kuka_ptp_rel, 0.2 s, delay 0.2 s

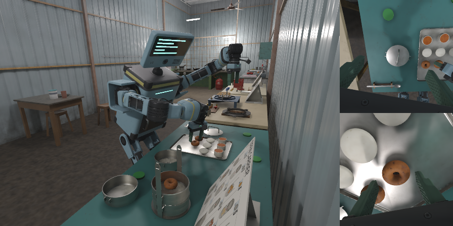R joints 112 13 -99 99 97 -78 104, 397 17 47, -20 7 -98, -34 -94 0, 66. L joints 147 47 -92 87 -69 112 -137, 498 306 372, 0 0 -100, 0 -100 0, 110. Torso joints 415. Base. Camera 986 -897 534, -63 72 -28, 76 65 -3

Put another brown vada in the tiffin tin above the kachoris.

R: PTP_REL {A1 -0.19, A2 0.00, A3 -0.10, A4 -0.17, A5 -0.15, A6 0.11, A7 -0.16}
L: PTP_REL {A1 -0.02, A2 -0.04, A3 -0.01, A4 -0.05, A5 -0.01, A6 -0.01, A7 -0.02}
